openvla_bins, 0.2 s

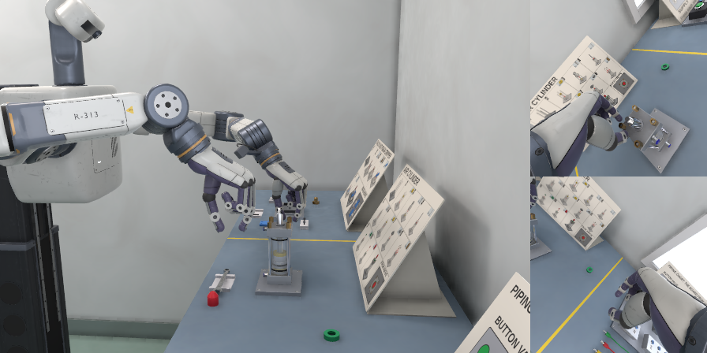R -57 81 818, 1 98 20, 100 -2 8, 12, tips 15 28 124, 16 66 126, 7 44 74, -10 40 66, -22 39 60. L 61 99 1211, 1 98 19, -88 -8 47, 9, tips 15 -29 125, 15 -63 125, 7 -43 72, -10 -40 65, -22 -40 58. Base. Camera 517, -1 -98 -20

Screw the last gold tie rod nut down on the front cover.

128 128 128 128 128 128 32 128 128 128 128 128 128 128 128 128 128 128 128 128 128 128 128 128 128 127 56 115 24 128 128 128 128 128 128 128 128 129 128 128 128 129 128 129 128 128 128
